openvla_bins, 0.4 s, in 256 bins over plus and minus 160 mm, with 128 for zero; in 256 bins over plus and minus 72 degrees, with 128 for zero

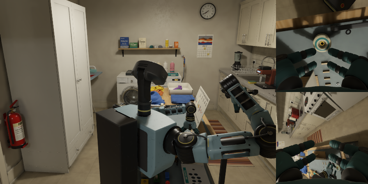R 550 61 1065, 62 45 64, -20 88 -42, 30, tips 19 -23 109, 19 23 109, -19 23 109, -19 -23 109. L 349 317 1400, 1 96 27, -97 -5 23, 24, tips 19 20 110, 19 -20 109, -19 -20 109, -19 20 109. Base. Camera 738, -1 -96 -26

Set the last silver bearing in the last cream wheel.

128 128 128 128 128 128 69 128 128 128 128 128 128 128 128 128 128 128 128 99 125 157 128 165 138 54 128 128 128 128 128 128 128 128 128 128 128 128 128 128 128
